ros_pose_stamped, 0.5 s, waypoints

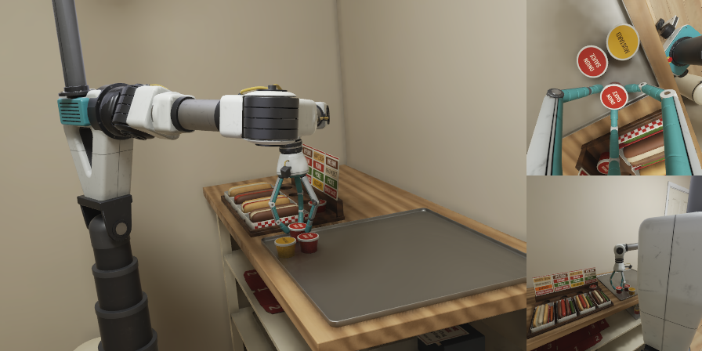R 345 -372 43, 0 0 -100, -1 100 0, 48, tips 0 -31 199, 26 14 199, -27 16 199. Base. Camera -625 -1296 504, 67 71 -23, 71 -70 -10
pose: {position: {x: 0.3454, y: -0.3719, z: 0.0429}, orientation: {x: -0.007, y: 1.000, z: 0.000, w: 0.001}}
gripper: {position: 0.0480}
thumb: {thumb_x: 0.0000, thumb_y: -0.0307, thumb_z: 0.1989}
index: {index_x: 0.0256, index_y: 0.0144, index_z: 0.1990}
middle: {middle_x: -0.0268, middle_y: 0.0157, middle_z: 0.1989}
base: {forward: 0.0000, left: 0.0000, turn_left: 0.000}

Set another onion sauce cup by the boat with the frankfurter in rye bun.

pose: {position: {x: 0.3454, y: -0.3719, z: 0.0989}, orientation: {x: -0.007, y: 1.000, z: -0.001, w: 0.002}}
gripper: {position: 0.0319}
thumb: {thumb_x: 0.0000, thumb_y: -0.0243, thumb_z: 0.1980}
index: {index_x: 0.0179, index_y: 0.0105, index_z: 0.1975}
middle: {middle_x: -0.0185, middle_y: 0.0103, middle_z: 0.1974}
base: {forward: -0.0001, left: 0.0008, turn_left: 0.000}
